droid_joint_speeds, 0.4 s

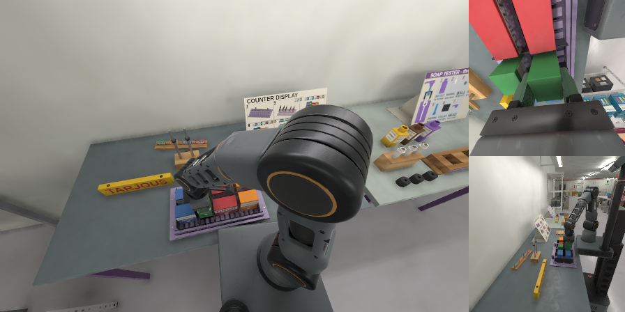R joints -50 7 134 0 39 135, 263 240 130, 0 -1 -100, -100 -9 0, 44. Torso joints 549. Base. Camera 14 157 709, 61 -8 -79, -13 -99 0

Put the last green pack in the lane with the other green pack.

[0.00, 0.13, 0.03, 0.00, -0.16, 0.00, 0.58, 0.000, 0.000, 0.000, 0.000]
